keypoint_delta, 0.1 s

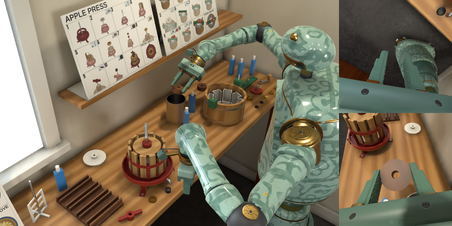R 44 827 1314, -59 56 -58, -77 -17 62, 49. L 64 876 794, -1 100 0, 26 0 96, 28. Base. Camera 1057, 0 59 81, 100 -1 0

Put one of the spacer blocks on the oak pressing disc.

R476479449506510508518516492 L500500499500500501500500501 B500500500
